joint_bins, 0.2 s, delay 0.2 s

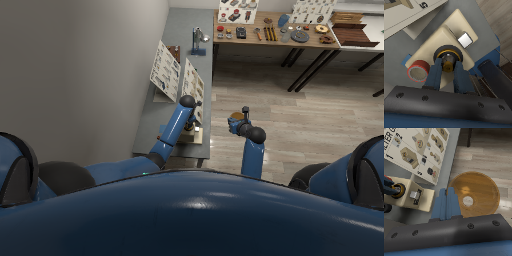R joints 9 -20 130 19 -69 155, 451 -209 310, 68 19 -71, 27 -96 0, 4. L joints -26 14 87 0 -101 149, 480 24 210, 0 0 -100, -83 -55 0, 27. Torso joints 845. Base. Camera 91 0 988, 42 0 -91, 1 -100 0

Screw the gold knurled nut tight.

128 128 128 128 128 128 11 128 128 128 128 128 128 23 128 128 128 128
